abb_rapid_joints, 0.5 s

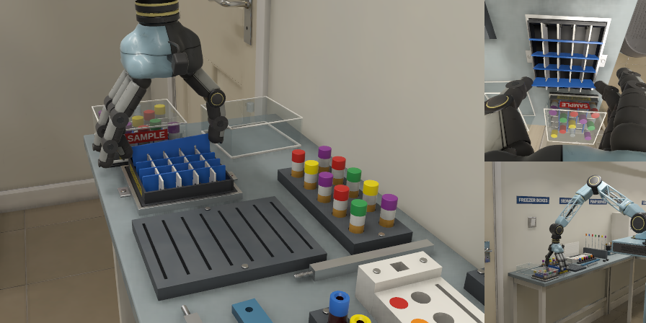R joints 12 55 44 111 -63 40 -106, 645 222 63, 5 1 -100, -100 5 -5, 118, tips 0 -74 176, 30 100 174, 0 67 178, -30 101 173. Torso joints 591. Camera 439 -536 370, 36 84 -41, 92 -39 1
MoveAbsJ [12.5,54.8,43.8,110.7,-63.3,39.6,-105.7], vmax, fine, tool0;
g_MoveTo 117.8;
Set_thumb [0.0,-73.9,175.6];
Set_index [30.3,100.2,173.8];
Set_middle [0.0,67.2,178.4];
Set_ring [-30.3,101.1,173.3];
Set_torso [591.1];

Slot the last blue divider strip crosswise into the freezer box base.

MoveAbsJ [13.5,57.1,45.1,108.2,-59.7,42.4,-110.5], vmax, fine, tool0;
g_MoveTo 103.0;
Set_thumb [0.0,-68.5,177.0];
Set_index [30.3,100.1,173.9];
Set_middle [0.0,58.7,179.2];
Set_ring [-30.3,100.7,173.5];
